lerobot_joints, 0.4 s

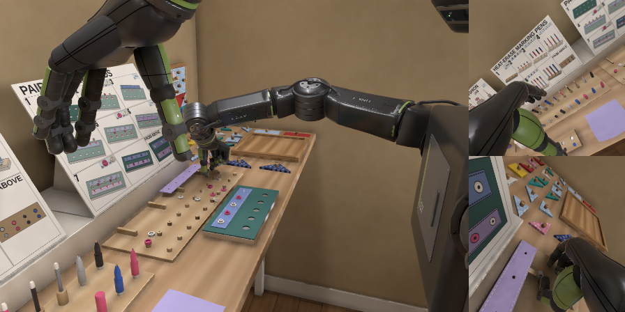R joints 98 27 -114 51 -105 95 -64, 619 -362 12, 1 0 -100, -5 -100 0, 7, tips 17 31 106, 18 63 108, 6 43 74, -10 40 66, -21 39 59. L joints -4 133 34 103 119 -70 34, 423 285 327, 0 0 -100, -100 0 0, 96, tips 15 12 123, 21 -106 124, 4 -106 125, -13 -107 122, -28 -104 102. Torso joints 330. Base. Camera 214 566 435, 31 -89 -34, -94 -33 0
{"right_j1.pos": 97.6, "right_j2.pos": 26.5, "right_j3.pos": -113.7, "right_j4.pos": 51.1, "right_j5.pos": -105.3, "right_j6.pos": 94.7, "right_j7.pos": -63.7, "right_grip.pos": 8, "right_thumb_x.pos": 17.4, "right_thumb_y.pos": 30.9, "right_thumb_z.pos": 106.0, "right_index_x.pos": 17.9, "right_index_y.pos": 63.2, "right_index_z.pos": 108.0, "right_middle_x.pos": 6.4, "right_middle_y.pos": 43.3, "right_middle_z.pos": 74.2, "right_ring_x.pos": -9.8, "right_ring_y.pos": 40.0, "right_ring_z.pos": 66.2, "right_little_x.pos": -21.4, "right_little_y.pos": 39.1, "right_little_z.pos": 59.2, "left_j1.pos": -3.5, "left_j2.pos": 133.4, "left_j3.pos": 33.5, "left_j4.pos": 102.6, "left_j5.pos": 119.2, "left_j6.pos": -69.8, "left_j7.pos": 34.3, "left_grip.pos": 100, "left_thumb_x.pos": 15.0, "left_thumb_y.pos": 12.0, "left_thumb_z.pos": 123.1, "left_index_x.pos": 21.1, "left_index_y.pos": -105.7, "left_index_z.pos": 124.2, "left_middle_x.pos": 4.0, "left_middle_y.pos": -106.2, "left_middle_z.pos": 125.3, "left_ring_x.pos": -12.5, "left_ring_y.pos": -106.9, "left_ring_z.pos": 121.5, "left_little_x.pos": -28.1, "left_little_y.pos": -104.4, "left_little_z.pos": 102.2, "t1.pos": 329.8, "forward.pos": 0.0, "left.pos": 0.0, "turn_left.pos": 0.0}

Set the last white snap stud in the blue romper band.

{"right_j1.pos": 97.4, "right_j2.pos": 26.4, "right_j3.pos": -113.7, "right_j4.pos": 51.4, "right_j5.pos": -105.2, "right_j6.pos": 94.7, "right_j7.pos": -63.3, "right_grip.pos": 8, "right_thumb_x.pos": 17.2, "right_thumb_y.pos": 30.4, "right_thumb_z.pos": 106.6, "right_index_x.pos": 17.9, "right_index_y.pos": 62.8, "right_index_z.pos": 108.1, "right_middle_x.pos": 6.4, "right_middle_y.pos": 43.3, "right_middle_z.pos": 74.3, "right_ring_x.pos": -9.9, "right_ring_y.pos": 39.9, "right_ring_z.pos": 66.4, "right_little_x.pos": -21.3, "right_little_y.pos": 39.2, "right_little_z.pos": 59.3, "left_j1.pos": -3.6, "left_j2.pos": 133.4, "left_j3.pos": 33.5, "left_j4.pos": 102.6, "left_j5.pos": 119.2, "left_j6.pos": -69.8, "left_j7.pos": 34.3, "left_grip.pos": 100, "left_thumb_x.pos": 15.0, "left_thumb_y.pos": 12.0, "left_thumb_z.pos": 123.1, "left_index_x.pos": 21.1, "left_index_y.pos": -105.6, "left_index_z.pos": 124.2, "left_middle_x.pos": 4.0, "left_middle_y.pos": -106.2, "left_middle_z.pos": 125.3, "left_ring_x.pos": -12.6, "left_ring_y.pos": -106.9, "left_ring_z.pos": 121.5, "left_little_x.pos": -28.2, "left_little_y.pos": -104.4, "left_little_z.pos": 102.2, "t1.pos": 329.8, "forward.pos": 0.0, "left.pos": -0.1, "turn_left.pos": 0.0}
